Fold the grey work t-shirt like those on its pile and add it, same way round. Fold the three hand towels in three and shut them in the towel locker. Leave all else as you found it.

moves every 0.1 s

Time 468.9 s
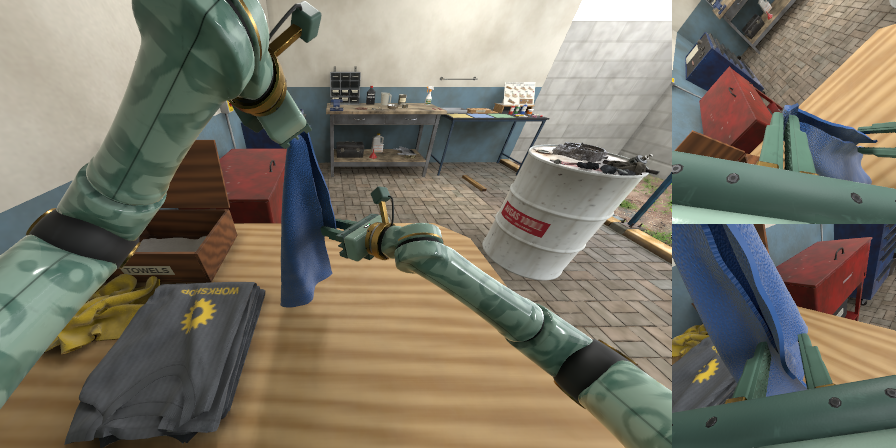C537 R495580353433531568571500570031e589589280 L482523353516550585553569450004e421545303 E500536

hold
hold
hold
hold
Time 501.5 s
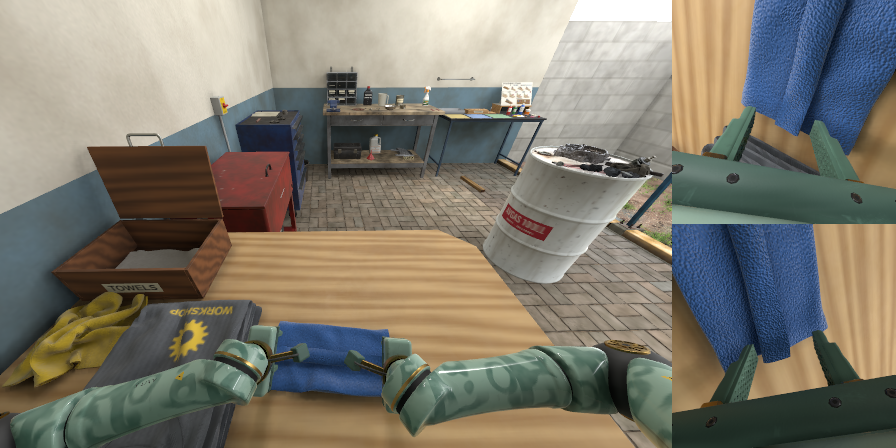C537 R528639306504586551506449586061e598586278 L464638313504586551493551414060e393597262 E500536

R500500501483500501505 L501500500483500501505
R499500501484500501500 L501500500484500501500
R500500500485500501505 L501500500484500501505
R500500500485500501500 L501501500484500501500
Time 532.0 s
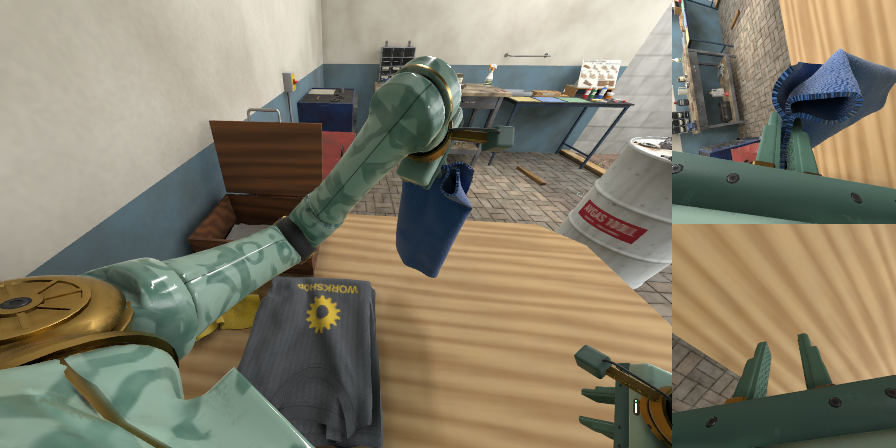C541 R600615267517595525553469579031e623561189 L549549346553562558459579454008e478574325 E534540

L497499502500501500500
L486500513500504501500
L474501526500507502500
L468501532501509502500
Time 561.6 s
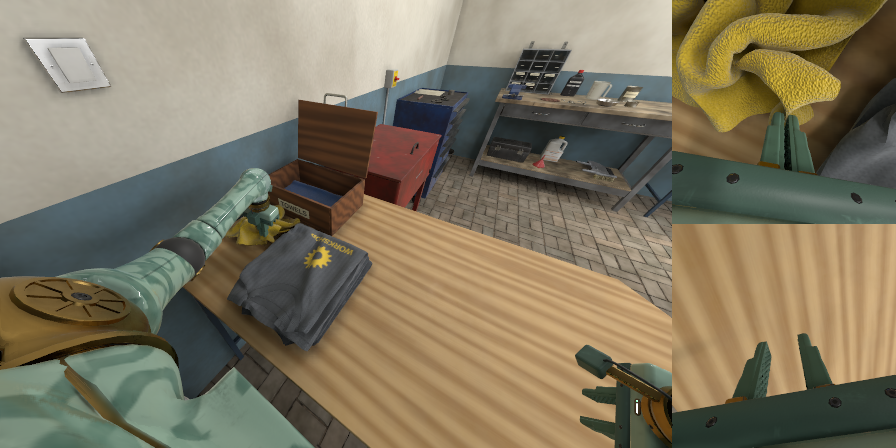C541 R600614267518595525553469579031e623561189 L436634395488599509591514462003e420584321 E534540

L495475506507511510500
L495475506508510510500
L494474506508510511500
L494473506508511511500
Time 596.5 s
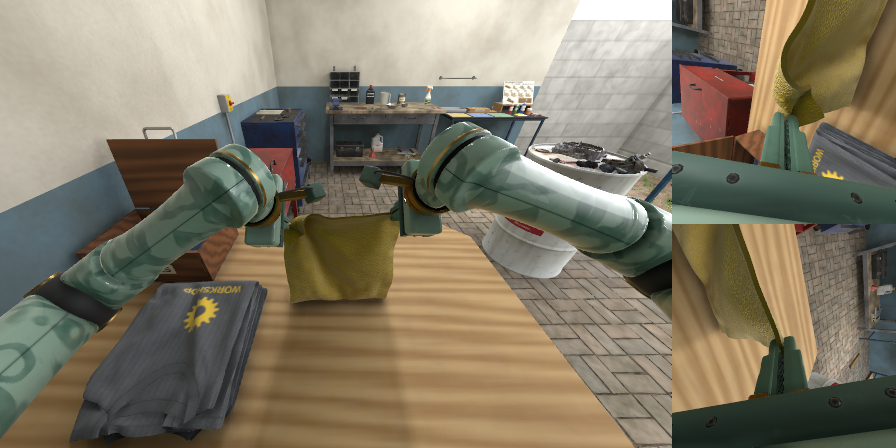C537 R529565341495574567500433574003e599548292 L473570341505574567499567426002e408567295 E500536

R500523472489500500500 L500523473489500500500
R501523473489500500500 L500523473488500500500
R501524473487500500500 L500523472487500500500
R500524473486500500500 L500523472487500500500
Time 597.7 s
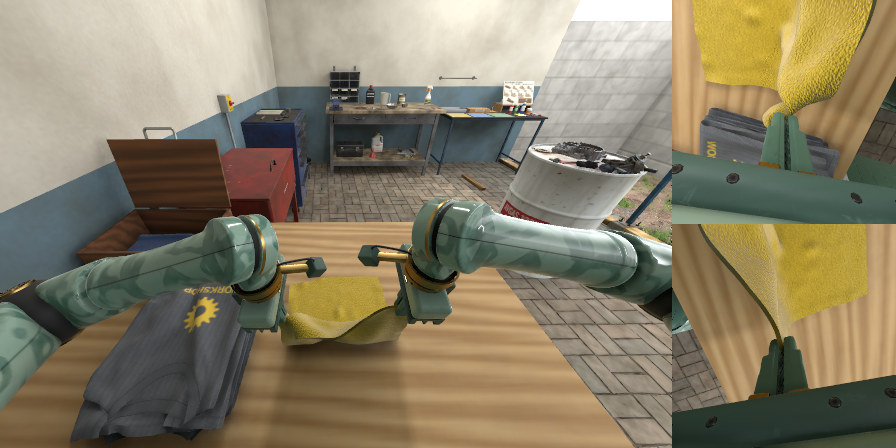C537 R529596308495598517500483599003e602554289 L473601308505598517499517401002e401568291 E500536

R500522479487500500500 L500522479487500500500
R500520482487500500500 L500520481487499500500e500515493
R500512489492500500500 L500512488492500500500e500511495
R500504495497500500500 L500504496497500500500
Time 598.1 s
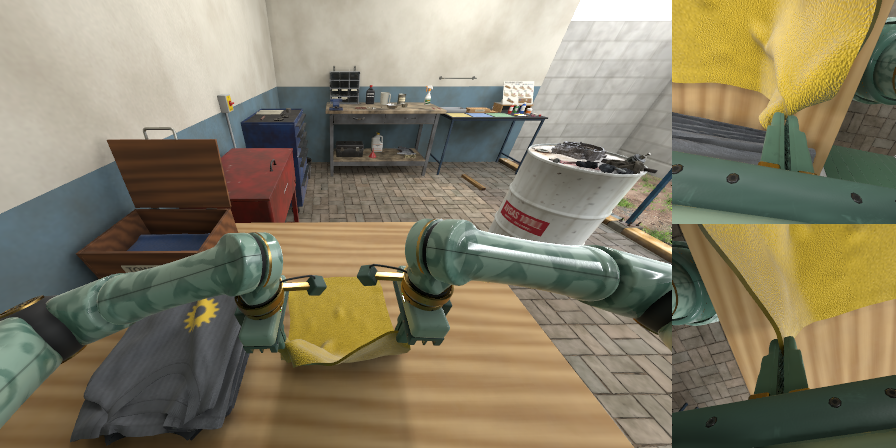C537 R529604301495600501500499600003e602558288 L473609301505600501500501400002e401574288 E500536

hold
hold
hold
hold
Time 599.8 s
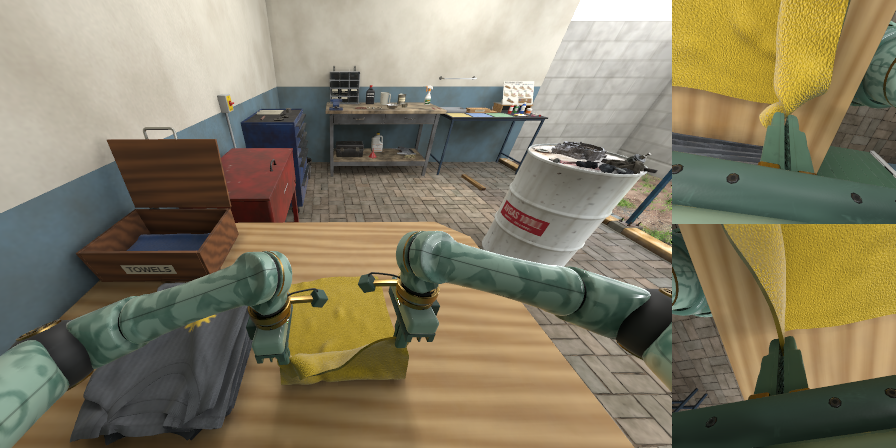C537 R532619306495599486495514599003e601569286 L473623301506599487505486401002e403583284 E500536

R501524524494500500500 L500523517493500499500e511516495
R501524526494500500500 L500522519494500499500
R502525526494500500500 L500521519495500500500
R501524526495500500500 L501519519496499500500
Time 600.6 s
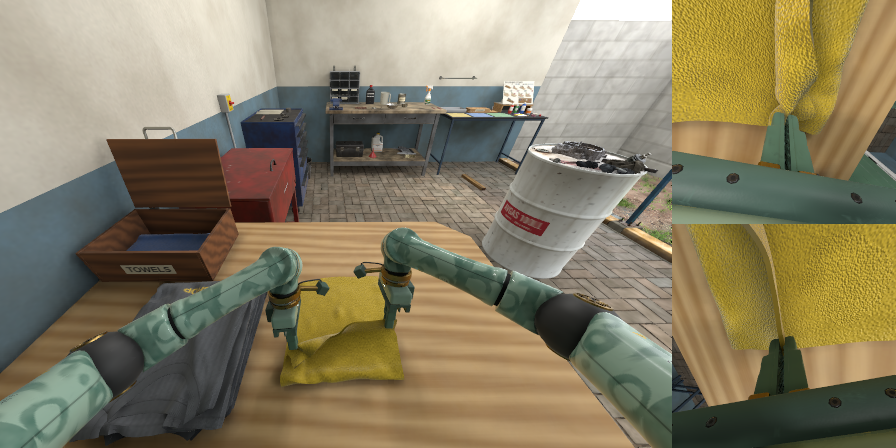C537 R533639326496595468495532595003e583577291 L473640316507596471505471404002e414590284 E500536

R499516519498500499500 L500511515498500500500
R499512515498500499500 L500508511
L500503505
hold
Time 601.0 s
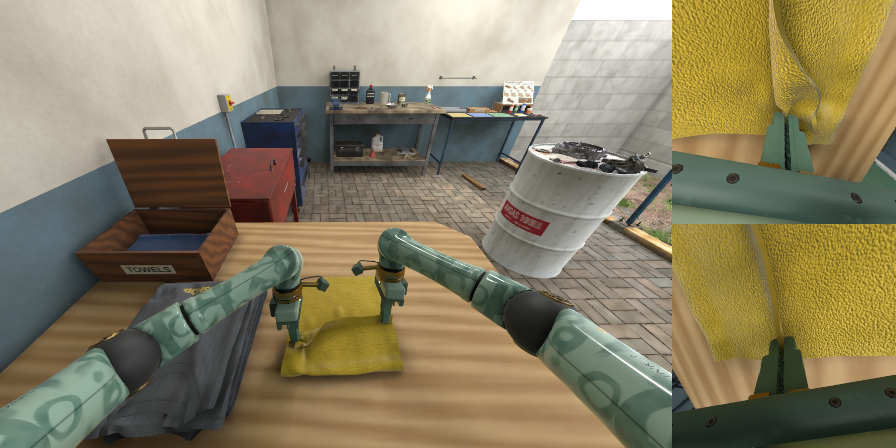C537 R533644332497594465495535594003e575579293 L474644320507595469505469405002e419591285 E500536

hold
hold
hold
hold
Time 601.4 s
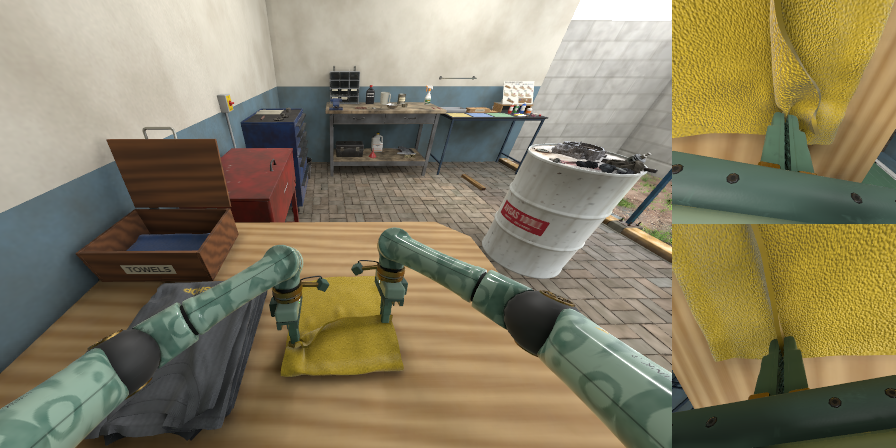C537 R533644332497594465495535594003e575578293 L474644320507595470505469405002e418591285 E500536

R500499500501500500510 L500500500500500500510
R500499501501500500519 L500499501501500500520
R501499501501500500500
R500497503502500501514 L500497502502500500514
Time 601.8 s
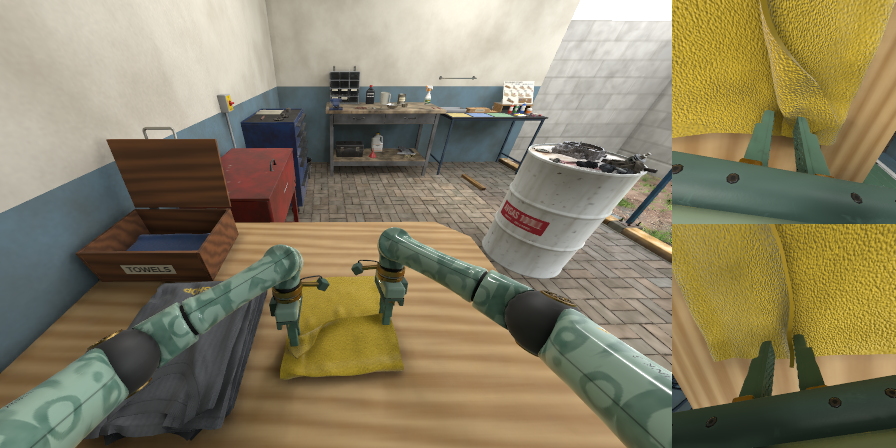C537 R533644333497594466495533594022e575578293 L474644321507595470505470405022e418591285 E500536

R500492510505500501500 L500492507504500500500
R499485518508500500504 L500485514506500501504
R498473524513500500500 L499474525511500501500e500490507
R497463526516501501500 L498466533514500501500
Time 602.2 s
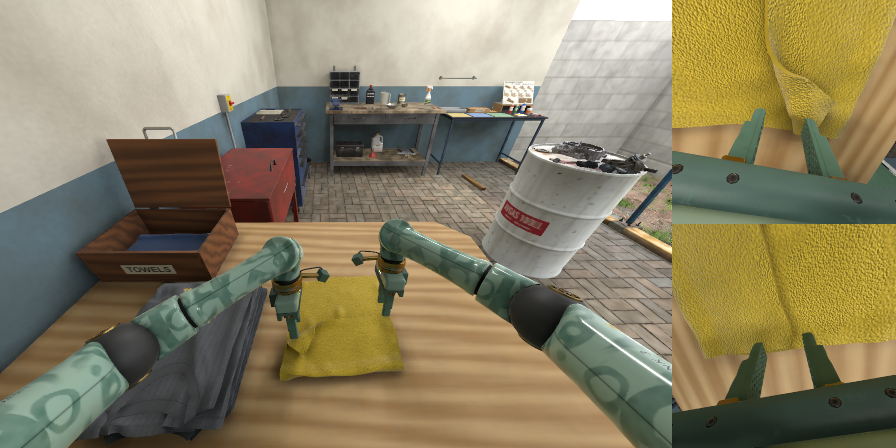C537 R533638340496597478495522597040e577575294 L473637327506598480505480402040e418588287 E500536

R497464522514501501500 L497467533513500501500
R497472516511500501500 L496473530510500501500
R497481512509500501500 L495481526508500500500
R498486508507500501500 L495486523508500500500
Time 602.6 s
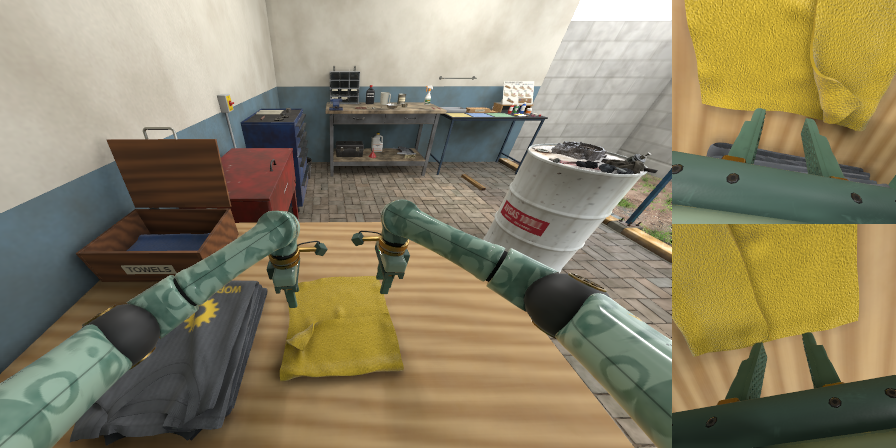C537 R532626348495600496495504600040e581571295 L472626340505600496505495400040e419582291 E500536

R498492504505500500500 L497493513
R499497501502500500500 L499497504
L500500500501500500500
hold
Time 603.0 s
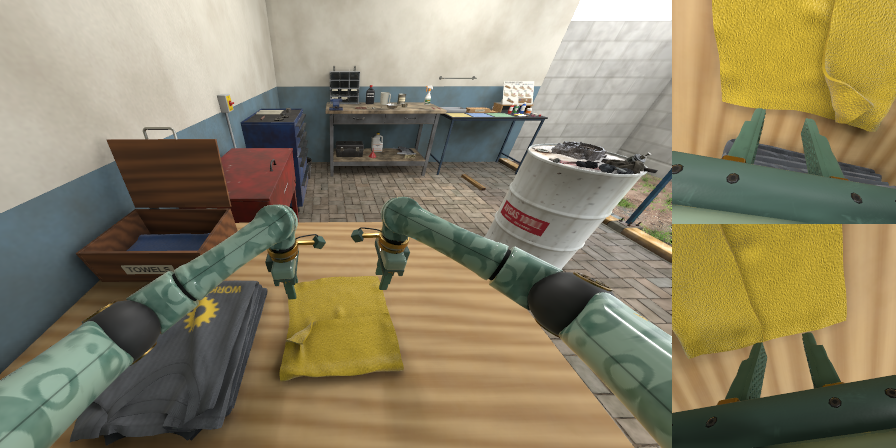C537 R531624349495600500495500600040e582570295 L471624344505600500505500400040e419581292 E500536

hold
L500499499
hold
B503500500
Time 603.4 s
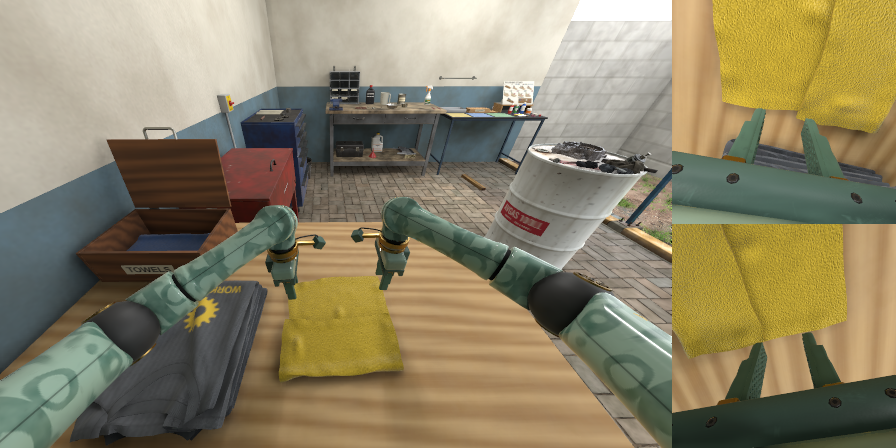C537 R531624349495600500495500600040e581570295 L471624344505600501505500400040e419582292 E500536

B508500500
B513500500
B516499500
B519499500
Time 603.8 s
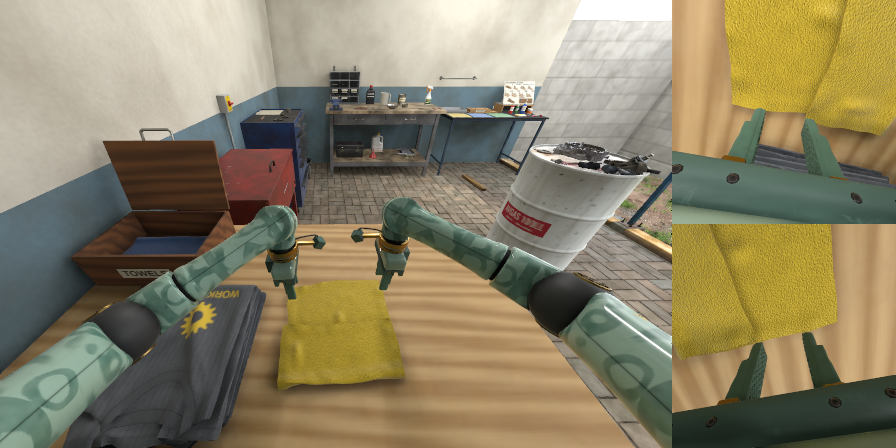C537 R531624349495600500495500600040e582570295 L471624344505600501505500400040e419582291 E500536

B520500500
B519500500
B517500500
B514500500
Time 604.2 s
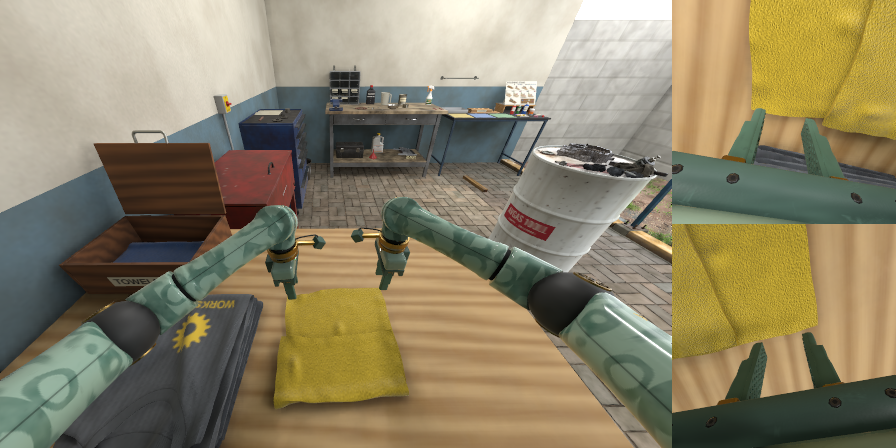C537 R531624349495600500495500600040e582570294 L471624344505600500505500400040e419581291 E500536

B509500500
hold
hold
R500501499 L500501499
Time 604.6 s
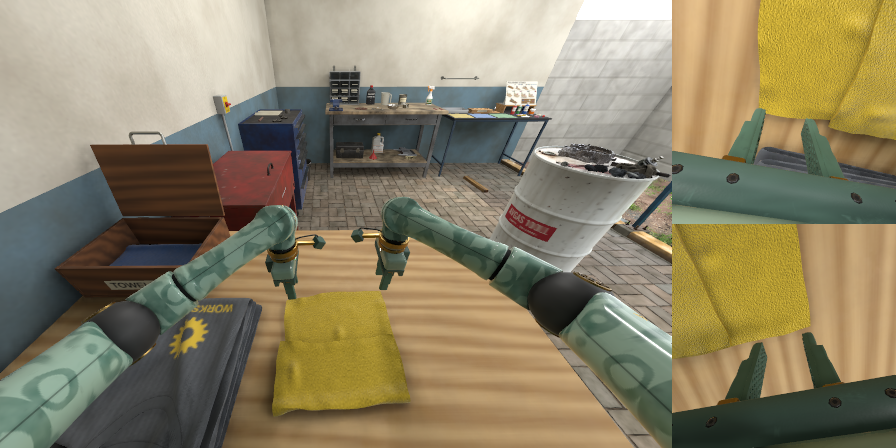C537 R531624349495600500495500600040e582570295 L471624344505600501505500400040e419582292 E500536

R500512502500501499500 L498512501500499501500
R499524505500501498500 L496523503500497502500
R499530506500501498500 L495527504500497502500
R500531506501502498500 L496528504500497502500
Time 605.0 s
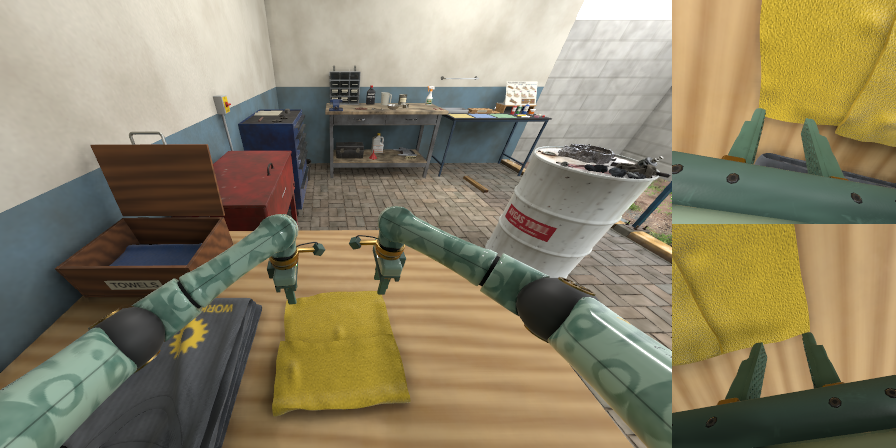C537 R531632351497600499496501600040e578574294 L470632345503600500508500400040e420585290 E500536

R500530507501502498500 L496528504500497503500
R500528506501501497500 L496526503500497503500
R500517503501501498500 L497516502
R499506500
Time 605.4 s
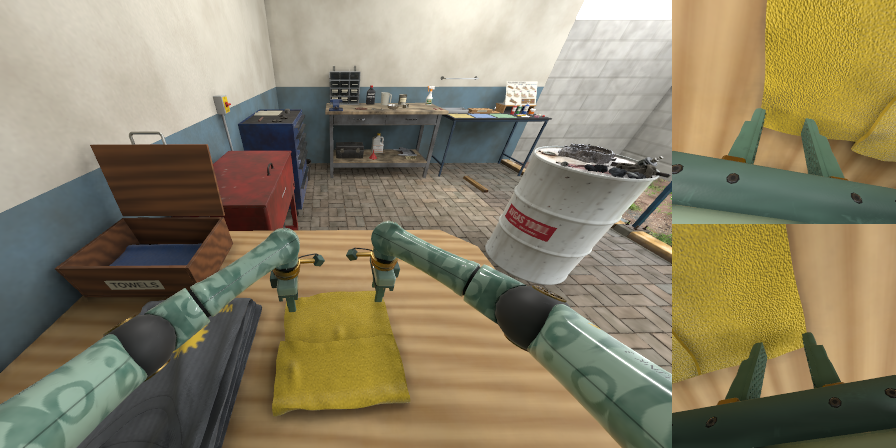C537 R531643353500600500498500600040e572577294 L468642347500600500512500401040e424587289 E500536

R500500500
hold
R500501500 L500501499
R500508500 L500508499
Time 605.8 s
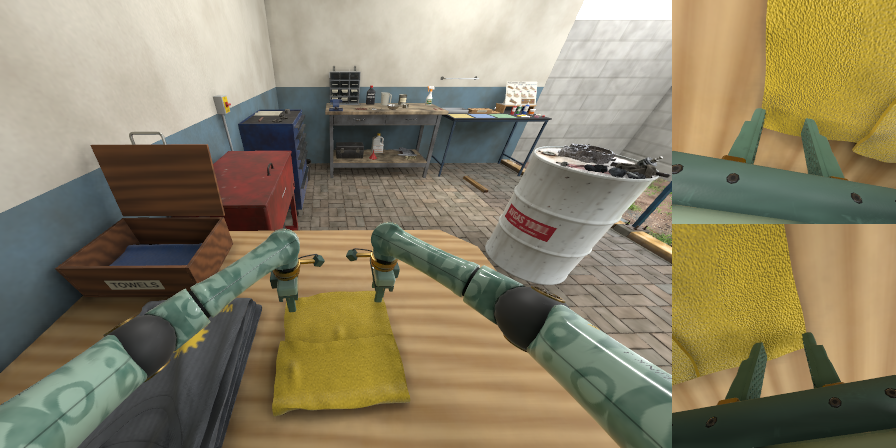C537 R531644353500600500499500600040e571578294 L468643347500600500512500401040e424587289 E500536

R500514499 L500514499
R500514499 L500514500
R500509500 L500509500
R500504500
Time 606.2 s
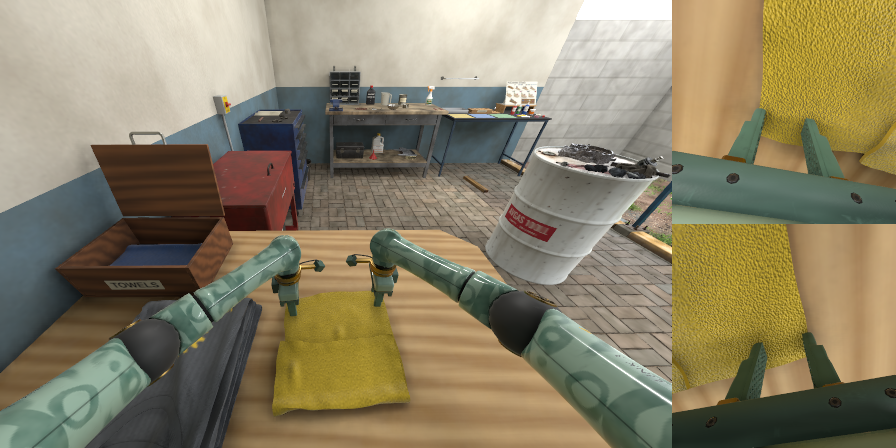C537 R531649353500600500499500600040e569580293 L468647347500600500512500401040e425589288 E500536

hold
hold
R500502498500500500493 L500503498500500500493
R500502497500500500490 L500503496500500500490
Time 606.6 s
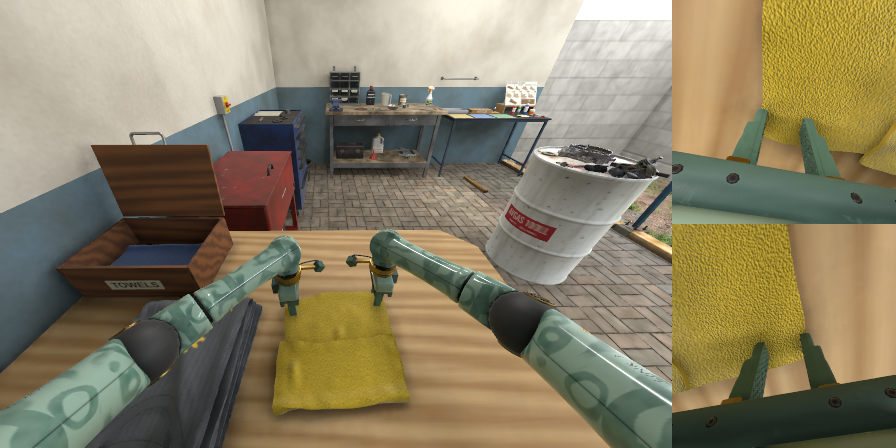C537 R531649353500600500499500600030e569580294 L468648347500600501512501401030e425589288 E500536

R500502496500500500490 L500503495500500500490
R500502495500500500490 L500503495500500500490
R500502495 L500503495
R500502495500500500494 L500503495499500500493
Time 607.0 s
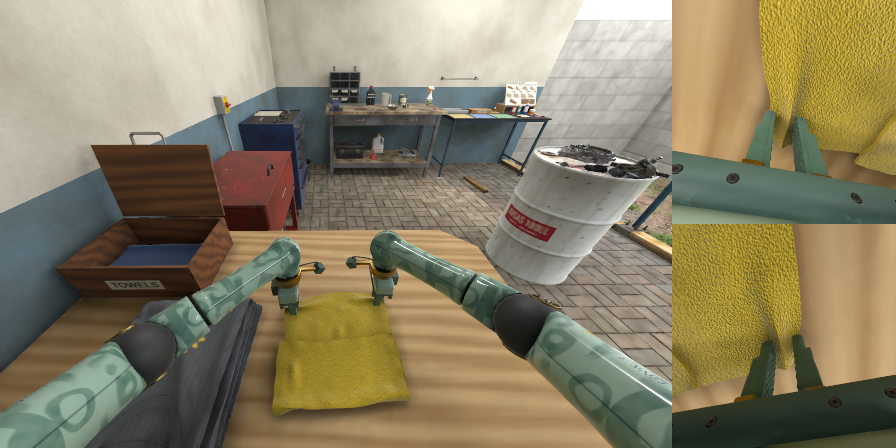C537 R531649351500600500499500600014e571580293 L469648345500600501512501401013e424590288 E500536

R500502495 L500503494
R501502495499500500495 L500503494500500500495
R501502495 L500503494
R500502495500500500497 L500503495
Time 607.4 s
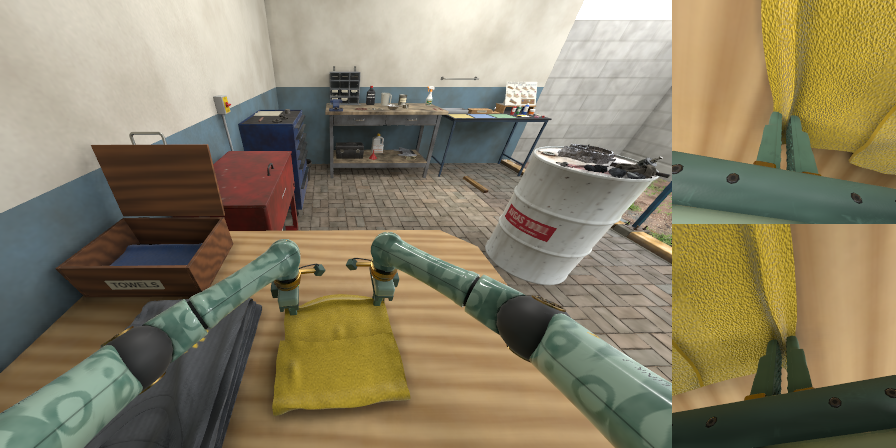C537 R531649350500600500498500600005e572581292 L469647344500600501512501401007e423591287 E500536

L500503496499500500500
R501502498500500500504
hold
R500502498499500500495 L500503498499500500495
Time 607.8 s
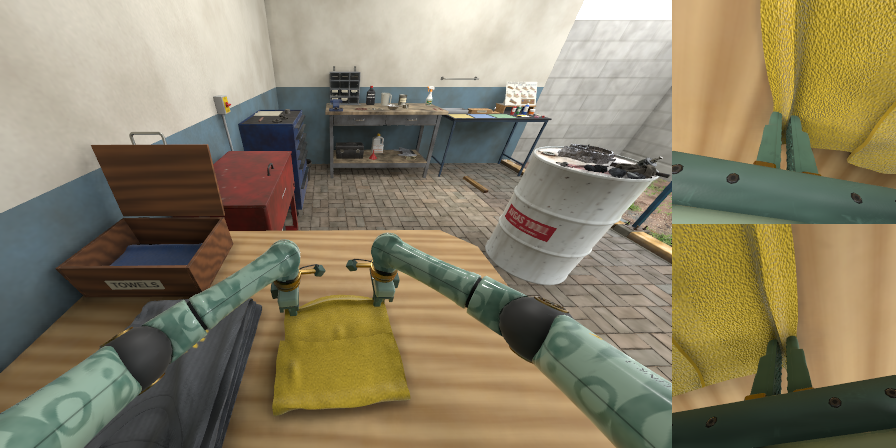C537 R531649349500600501498499600008e573581292 L469648343500600501512501401007e422591287 E500536

hold
hold
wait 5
R501495498501500500500 L499496498501500501500
R501487497503500500500 L500489498503500501500
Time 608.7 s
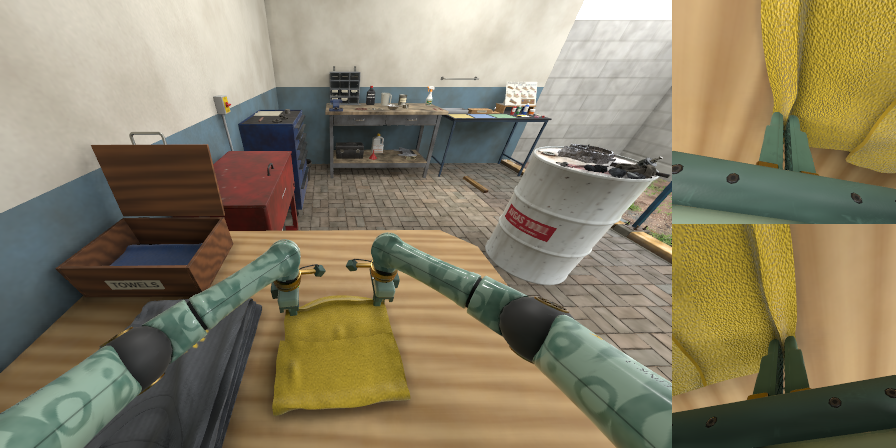C537 R531648349500600501499499600004e574581292 L469647343500600501511501401004e422591286 E500536

R500482495503500500500 L500484497503500500500
R500480492503500500500 L500482495504501500500
R501478490506500500500 L501481492506501501500
R501478486509500500500 L501481489509501502500
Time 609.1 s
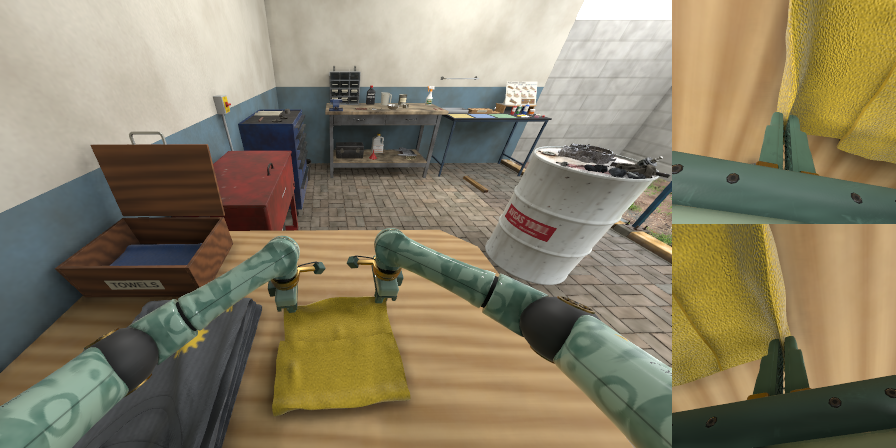C537 R531640346500600508499492600004e582579290 L469640341499600508511508401004e417590285 E500536

R502478481510500501500 L501481484510501501500
R502479477510500501500 L501481480510502501500
R502481473512501500500 L501483477512502502500
R502483471514501500500 L501485475515502502500
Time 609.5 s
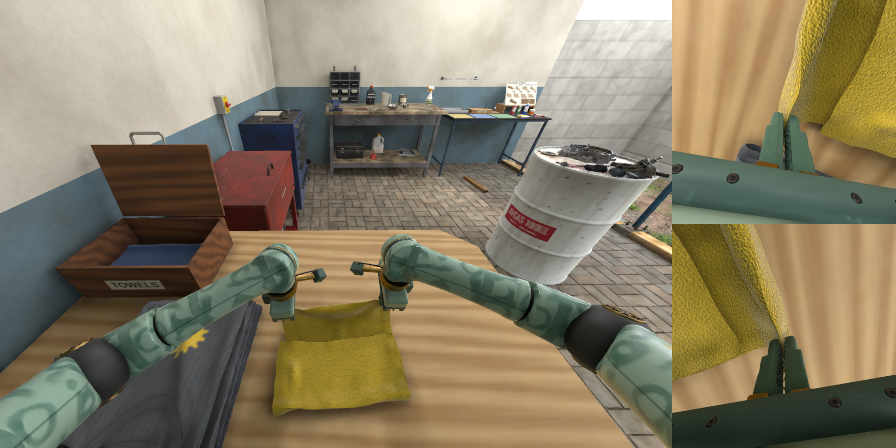C537 R532631337500597525499475597004e593578286 L469632333498597524508525403004e409591281 E500536

R503486468516500500500 L502487472517502501500e485510482
R503490467516500500500 L502491471516502502500e488512481
R502498466516501500500 L501498472516502502500
R502505468516501500500 L501504473516503502500
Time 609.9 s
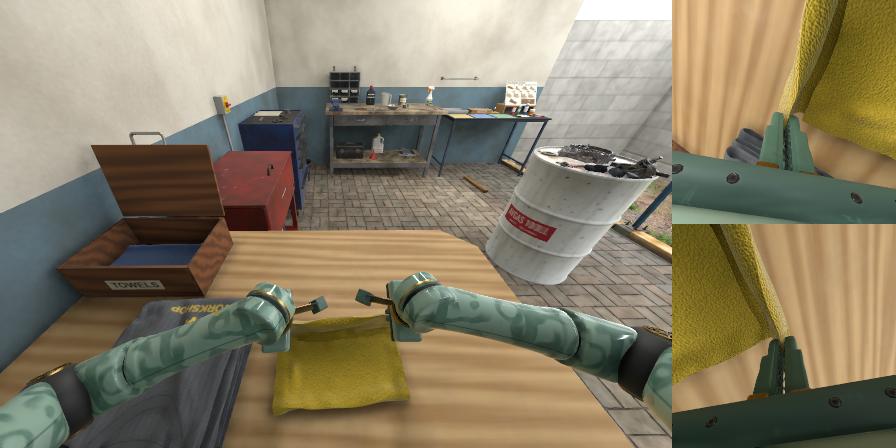C537 R532627323499588547500453588004e602581278 L470628321497588547505547412004e403595274 E500536

R503511471517501500500 L502510474517503501500
R502515473516500500500 L502512475517502501500
R502517477515500500500 L502514479516501501500
R502519480515499500500e505514480 L501516483515500501500
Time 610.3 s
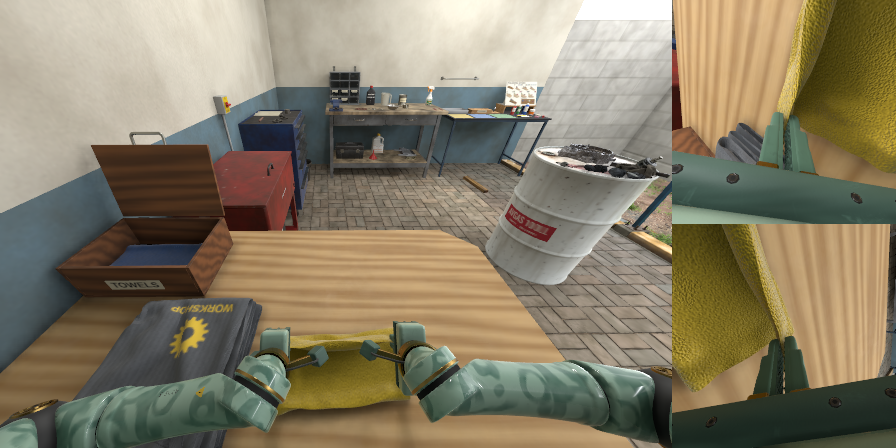C537 R533632312500575566500434575004e605589268 L471633311498574567502567426004e400601264 E500536

R502522484515498500500e504511483 L501518486514500501500
R501523487514498501500 L501518489513500500500
R501515492509499501500 L500511494509500500500
R500505497503499500500 L500503498
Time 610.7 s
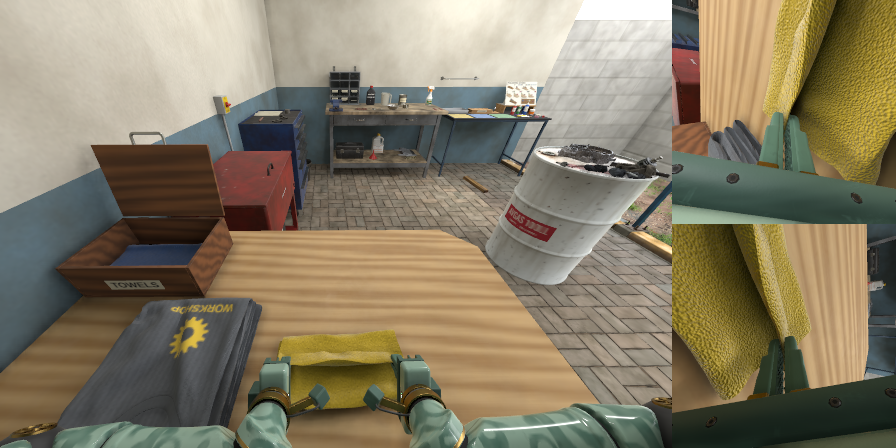C537 R534641306497562579499421562004e606593262 L471639306498562579502579438004e399603259 E500536

hold
hold
hold
hold
R500498499497503500510 L500498499496503500510
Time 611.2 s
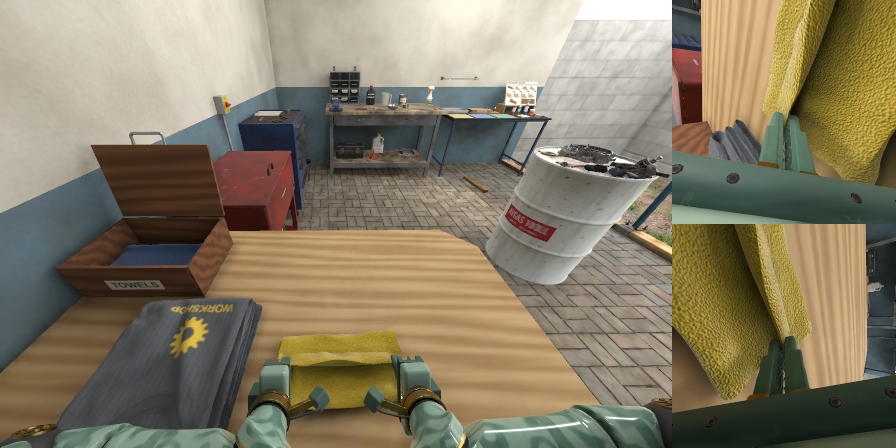C537 R534641306497562579498421562004e606593262 L471640306498561579502579439004e399603259 E500536

R500497498493507500521 L500497498492506500521
R500497497491508500500 L499497497491508500500
R500497496490508500512 L500497496490508500511
R500497495487505500500 L500498495487505501500e495490510
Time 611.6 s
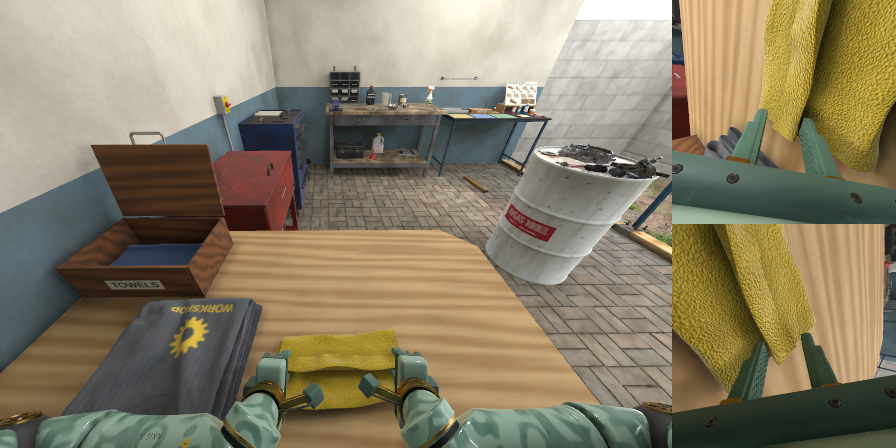C537 R534640305505571570505430571037e603596261 L471638305505571570495570429036e395599261 E500536

R500498493485502501511 L500498493485501501512e501494510
R500498492483500502500 L501497492484500501500
R501497491483500501512 L501497490482500501512
R500497490483500501500 L500497491482500501500
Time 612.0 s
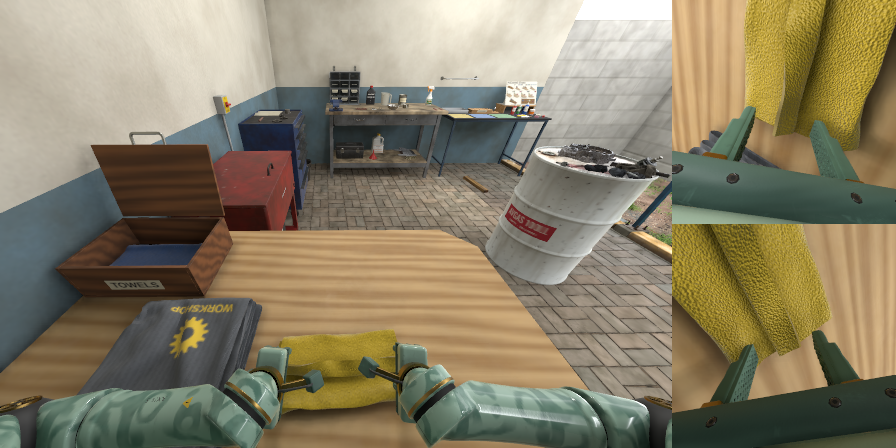C537 R534639302505586551508449585060e603595263 L471638301505586551492552415060e396597265 E500536

R500497490483500501503 L500497491483500502503
R500496490483500501500 L500497490483500502500
R500496489483500502504 L501496489483500501503
R500496488482500502500 L501495488483500501500
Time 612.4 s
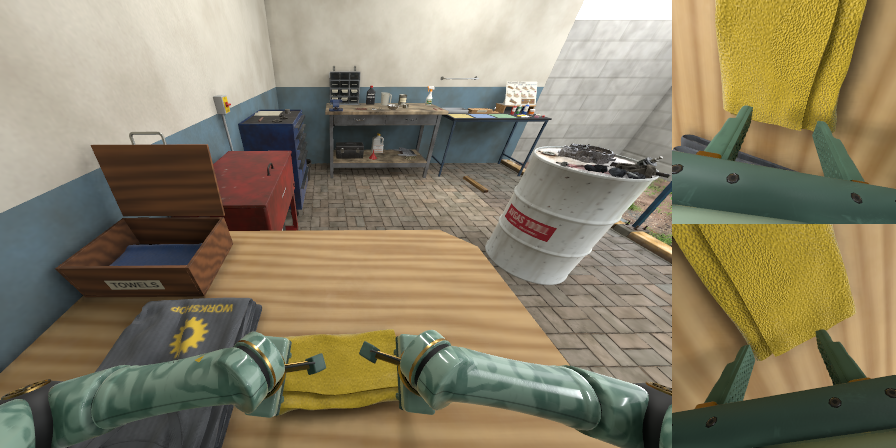C537 R534637297502596528509472595067e602592267 L471636297503596528491528405066e398595270 E500536

R501495489482499501503 L500494489483500502504
R500493491483499501500 L500493491482500502500
R500491492484500501505 L500491493483499501495
R500485495490500501500 L499485495490499501500
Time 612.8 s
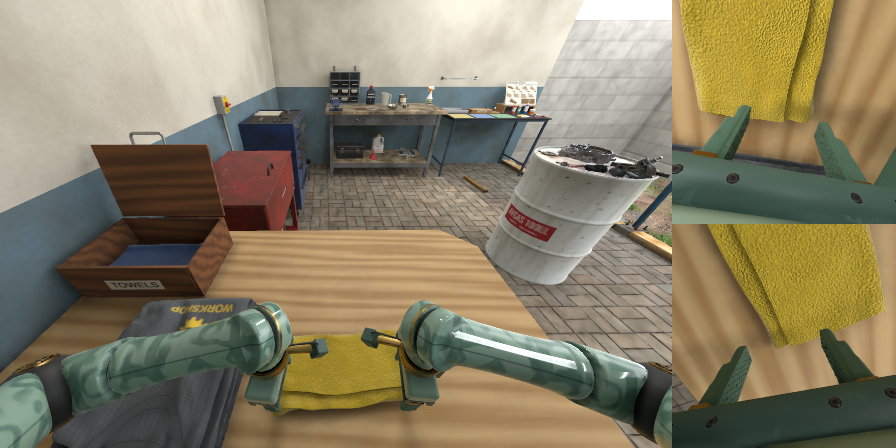C537 R534635293500600504509496600075e603588272 L471633293500600504491504400065e400590277 E500536

R500479497496500500505 L498479498496500500495
R500473498 L497473499
R500471499 L496471499e496480512
R500481500 L497481500
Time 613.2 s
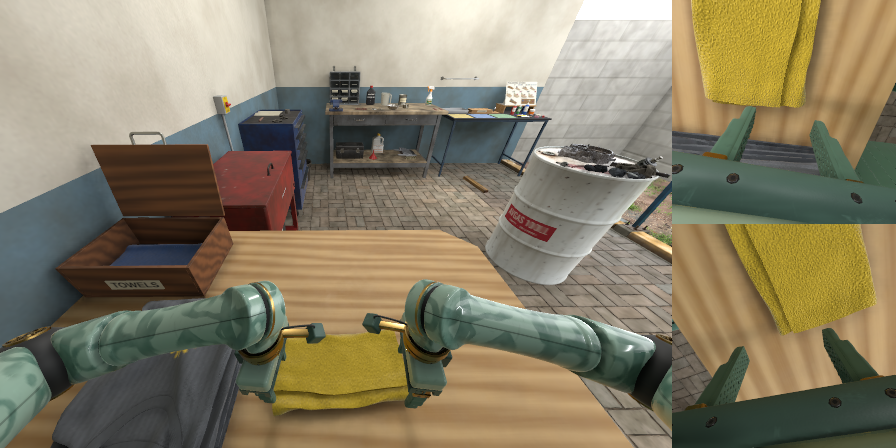C537 R534624293500600501509499600080e603580277 L470623292500600500491500400060e399582282 E500536

R501493500 L499493500
hold
hold
hold
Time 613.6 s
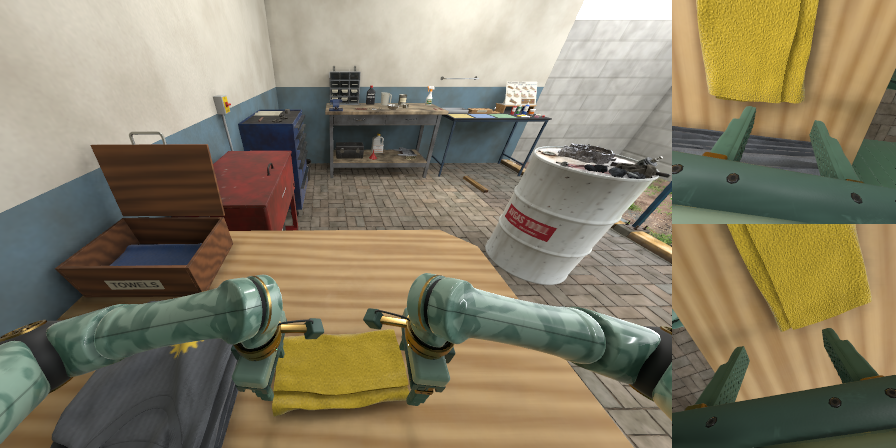C537 R534622293500600500509500600080e604578278 L469621292500600500491500400060e398580283 E500536

B494501501
B483503504
R499499497 B470505507
B459506509
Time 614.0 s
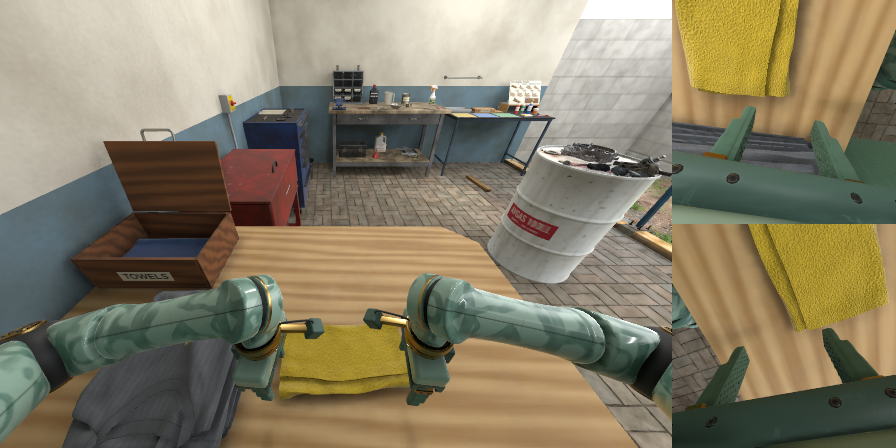C537 R534622293500600500509500600080e604578280 L469621292500600500491500400060e399580285 E500536

B449507512
B443508513
B437509514
B436509515
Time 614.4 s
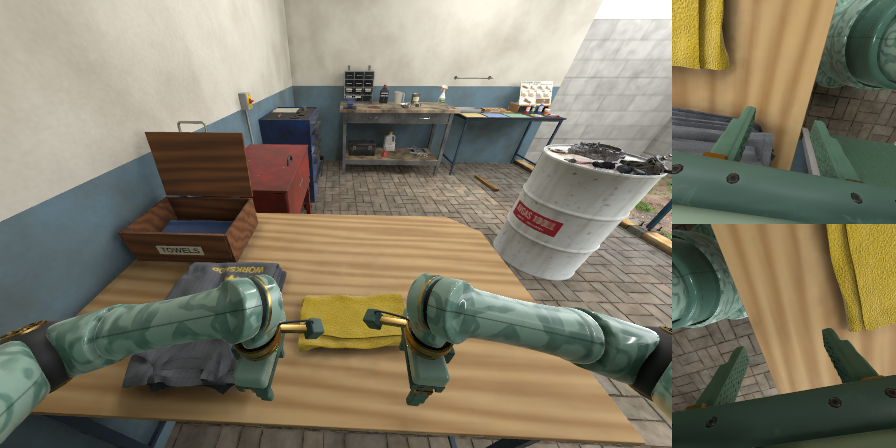C537 R534622293500600500509500600080e604578281 L470621292500600500491500400060e400580287 E500536

B436509515
B441509514
B446508512
B455507510
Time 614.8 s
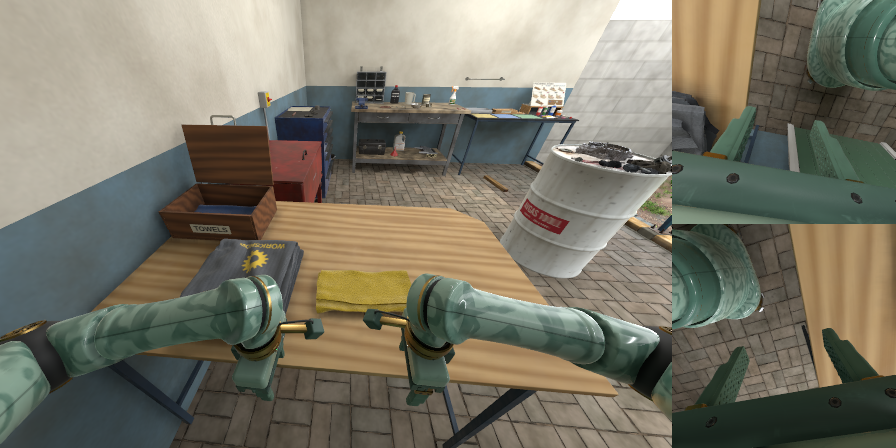C537 R534622293500600500509500600080e604578281 L470621293500600500491500400060e399580286 E500536

B464506508
B477504506
B490501503
hold
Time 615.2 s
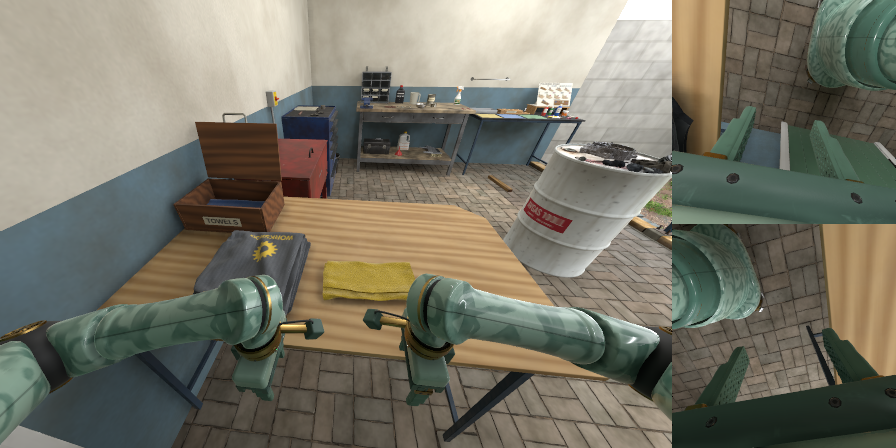C537 R534622293500600501509499600080e604578279 L470621293500600500491500400060e399580283 E500536

hold
hold
hold
R499502512501506502503 L503503506507501499500
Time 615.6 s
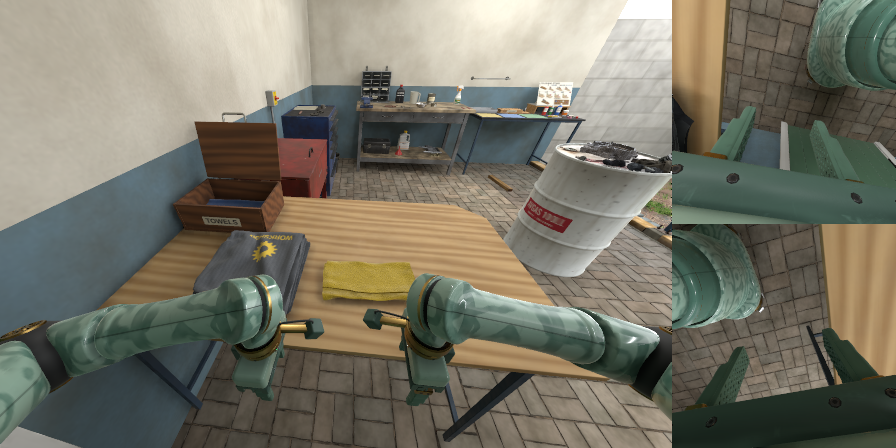C537 R534622293500600501510499599080e604578278 L470621293500600502491502400060e399580283 E500536

R498504525501512504505 L507507514513502498500
R497504530502514504500 L508508516516502498500
R496504530502514504500 L508508515517502498500
R496504529502514505500 L509508514517502498500
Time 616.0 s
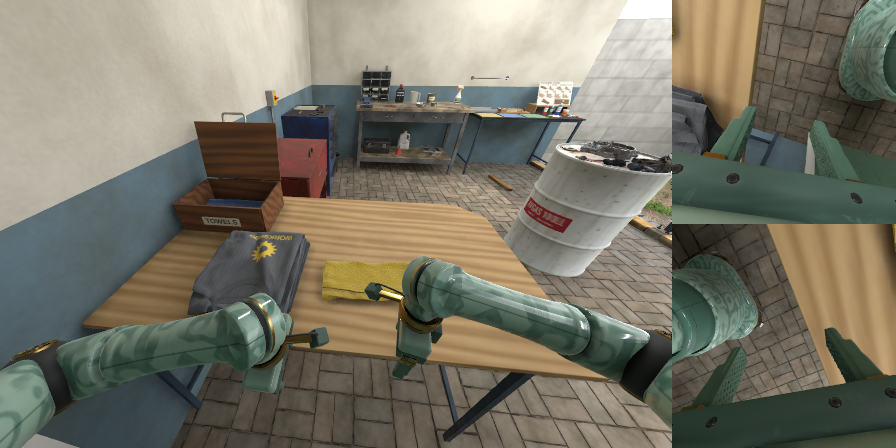C537 R532625306494600503530499595085e602580278 L473625299504597524488524404060e400587279 E500536

R497504529502514505505e495509498 L509508513517502498500
R497504530503514505500 L509508512517502498500
R496504530503514505500 L509508511517502498500
R496503529503514505500 L510508510517502498500
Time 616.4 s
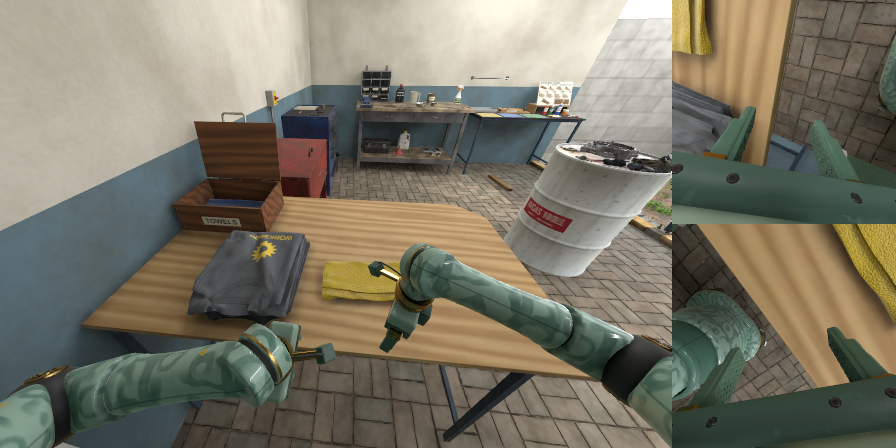C537 R531627318489599508549499587090e600583278 L477628305508588546487547413060e402594273 E500536

R497504529502514505505 L510508509517502498503
R496504529502514505500 L510508507517502498500
R496504529503514504500 L509508505517502497500
R496503530504516503500 L510508503516502497500
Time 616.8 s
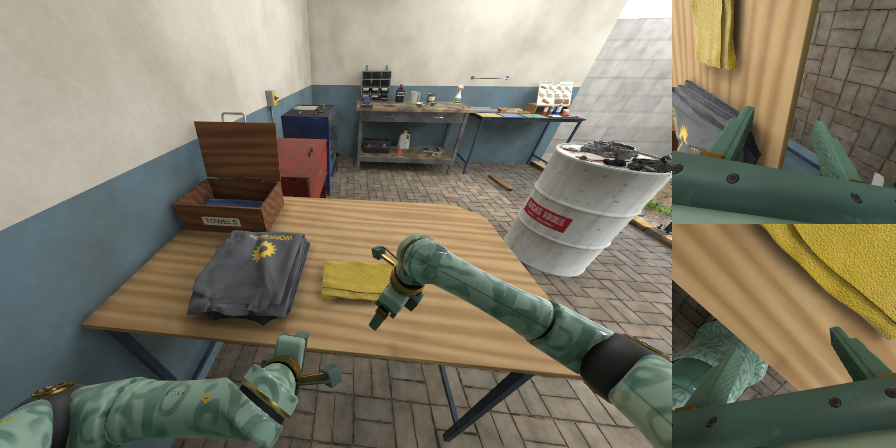C537 R530629331485598514566500575095e596585280 L481632308512574566487567427063e402598269 E500536

R496503531505518503500 L511509501516502497500
R496503533506518503500 L512509501516502497500
R496503533506517503503 L512509501516502496497
R495502534506518503500 L513510501516502496500
